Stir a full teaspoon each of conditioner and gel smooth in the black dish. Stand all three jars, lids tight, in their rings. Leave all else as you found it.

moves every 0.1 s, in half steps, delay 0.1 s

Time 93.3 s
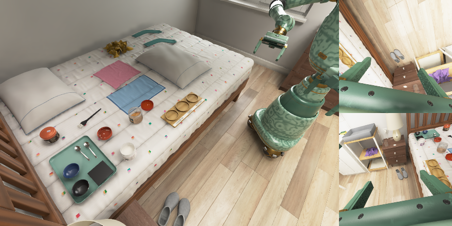C550 R627620457447550432421500561110e676592565 L641618366483598498515500401110e723582364

B524524478
B524524478
B525524478
B526525477
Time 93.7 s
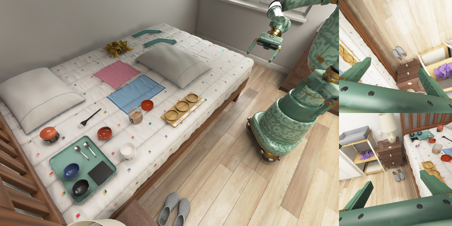C550 R617621454442550435425500566110e673592559 L625618363483598499509500400110e707582356

B526526476
B527527476
B527527476
B528527475
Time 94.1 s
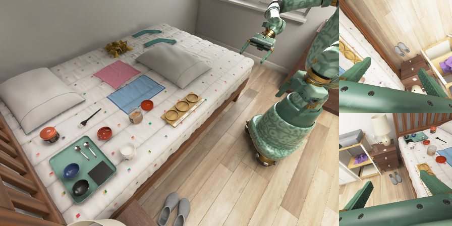C550 R604620452437550440431500572110e667592552 L605618361483598500501500400110e683581346

B528528474
B528528474
B529528474
B529528474
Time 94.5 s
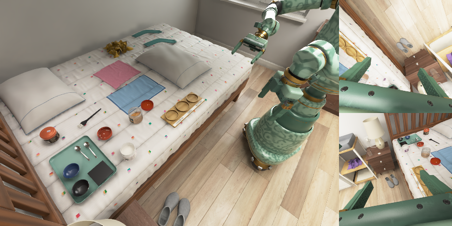C550 R593620452433550444436500577110e663592548 L587618360483598501494500400110e667582341

B529529474
B529529474
B529529474
B529529474
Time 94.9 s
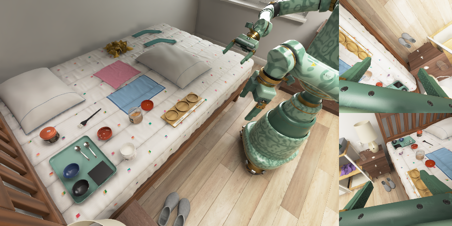C550 R578621452429550450443500582110e656592540 L565618361483598503485500401110e640582334

B529529474
B529528474
B530529473
B529529474
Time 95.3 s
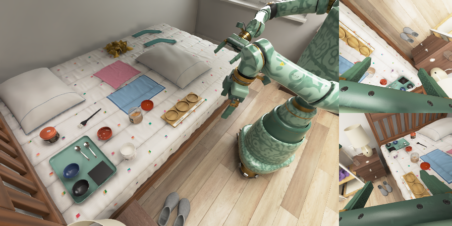C550 R567620453426550455449500586110e652592536 L547618363483598504479500402110e623581332

B529528474
B528527474
B528528475
B528528475
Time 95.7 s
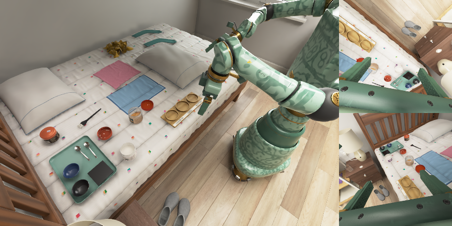C550 R553620455422550462456500590110e644592530 L526618367483598505470500405110e596582329

B527527475
B527527475
B527526476
B526525477
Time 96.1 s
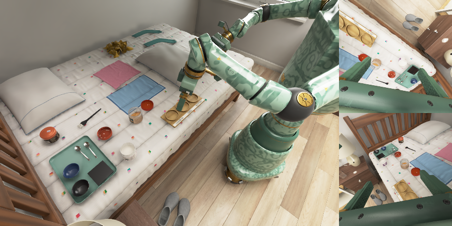C550 R541620458419550468463500593110e637592526 L507618372484598507463500407110e575581329

B525525477
B525525478
B524524479
B523523479
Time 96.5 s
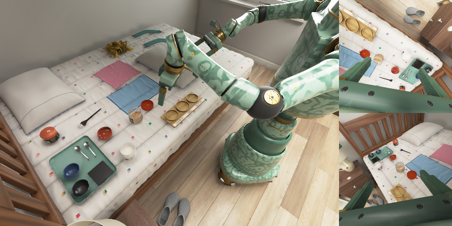C550 R531620461418550473468500595110e632592524 L493618377484598508458500409110e560581330

B522522479
B522522480
B521521481
B520520482
